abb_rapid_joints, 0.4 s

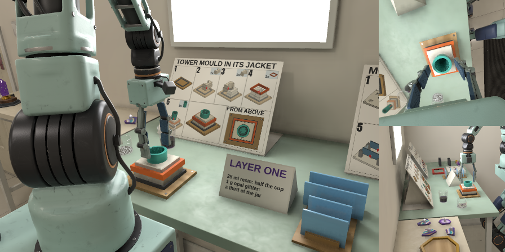R joints -35 13 -12 125 4 42 111, 373 151 905, 1 0 -100, -100 0 -1, 75. Torso joints 305. Base. Camera -181 -325 1230, 78 51 -36, 53 -85 -6
MoveAbsJ [-35.1,13.2,-12.3,125.2,3.9,41.5,110.5], vmax, fine, tool0;
g_MoveTo 74.6;
Set_torso [305.0];
Set_base [0.0,0.0,0.0];

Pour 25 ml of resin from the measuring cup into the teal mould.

MoveAbsJ [-25.6,17.8,-9.2,113.4,17.4,48.0,90.7], vmax, fine, tool0;
